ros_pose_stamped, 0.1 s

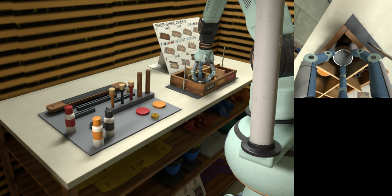R 394 -273 63, 1 0 -100, 97 24 1, 47, tips 0 -31 147, 27 16 146, -28 16 146. Base. Camera -281 782 527, 64 -64 -43, -70 -71 2
pose: {position: {x: 0.3936, y: -0.2727, z: 0.0627}, orientation: {x: 0.615, y: 0.788, z: 0.003, w: 0.003}}
gripper: {position: 0.0469}
thumb: {thumb_x: 0.0000, thumb_y: -0.0311, thumb_z: 0.1466}
index: {index_x: 0.0274, index_y: 0.0155, index_z: 0.1464}
middle: {middle_x: -0.0276, middle_y: 0.0157, middle_z: 0.1462}
base: {forward: 0.0000, left: 0.0000, turn_left: 0.000}

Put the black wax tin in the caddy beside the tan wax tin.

pose: {position: {x: 0.3934, y: -0.2726, z: 0.0627}, orientation: {x: 0.616, y: 0.788, z: 0.003, w: 0.004}}
gripper: {position: 0.0454}
thumb: {thumb_x: 0.0000, thumb_y: -0.0317, thumb_z: 0.1466}
index: {index_x: 0.0280, index_y: 0.0161, index_z: 0.1464}
middle: {middle_x: -0.0281, middle_y: 0.0162, middle_z: 0.1462}
base: {forward: 0.0000, left: -0.0002, turn_left: 0.000}
